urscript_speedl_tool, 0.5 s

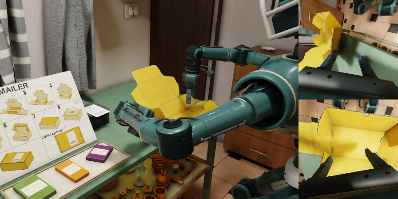R 205 489 1214, 0 100 -1, -33 -1 -94, 97. L 26 539 988, 48 64 60, -41 77 -49, 66. Base. Camera 1359, 1 38 92, 100 -2 0

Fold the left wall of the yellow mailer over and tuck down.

speedl(in_tool([0.035, -0.093, -0.017, 0.03, -0.01, -1.40]), a=5) # right
rq_move(14) # right
speedl(in_tool([0.000, 0.000, 0.000, 0.00, 0.00, 0.00]), a=5) # left
rq_move(103) # left
set_base([0.000, 0.000, 0.000])
